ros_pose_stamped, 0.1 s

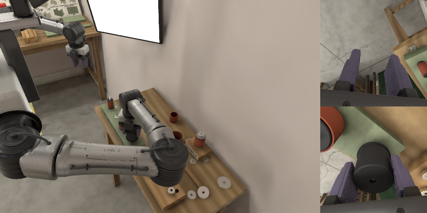R 410 -101 94, 0 0 -100, 74 -68 0, 50. L 350 350 189, 0 0 -100, 70 -72 0, 39. Base. Camera 131 -699 842, 42 61 -67, 85 -53 6
right_pose: {position: {x: 0.4102, y: -0.1012, z: 0.0942}, orientation: {x: -0.915, y: -0.403, z: 0.002, w: 0.000}}
right_gripper: {position: 0.0501}
left_pose: {position: {x: 0.3503, y: 0.3497, z: 0.1894}, orientation: {x: -0.926, y: -0.377, z: 0.000, w: 0.000}}
left_gripper: {position: 0.0390}
base: {forward: 0.0000, left: 0.0000, turn_left: 0.000}

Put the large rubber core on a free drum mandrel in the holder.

right_pose: {position: {x: 0.4102, y: -0.1012, z: 0.0792}, orientation: {x: -0.916, y: -0.402, z: 0.001, w: 0.000}}
right_gripper: {position: 0.0441}
left_pose: {position: {x: 0.3504, y: 0.3497, z: 0.1894}, orientation: {x: -0.926, y: -0.377, z: 0.000, w: 0.000}}
base: {forward: -0.0001, left: 0.0000, turn_left: 0.000}
